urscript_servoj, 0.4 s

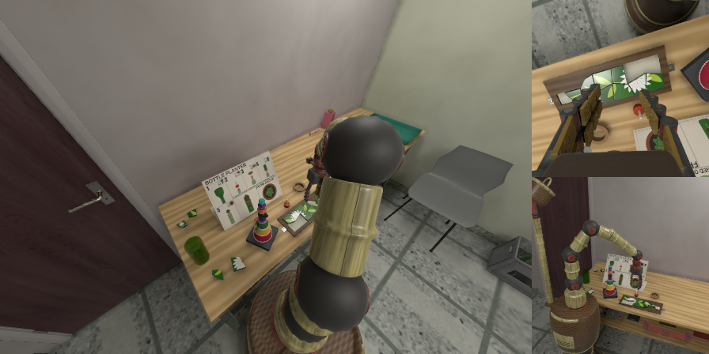R joints 55 -1 30 102 0 49 140, 312 -399 212, 1 -2 -100, 26 97 -1, 58. Torso joints 176. Base. Camera 36 134 891, 54 -46 -70, -64 -77 0
servoj([0.9555, -0.0207, 0.5206, 1.7746, -0.0031, 0.8476, 2.4513])
rq_move(143)
set_torso([0.176])
set_base([0.000, 0.000, 0.0000])

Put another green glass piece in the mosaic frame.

servoj([0.9041, -0.1289, 0.4123, 1.7639, -0.0004, 1.0817, 2.4721])
set_base([0.000, 0.000, -0.0001])
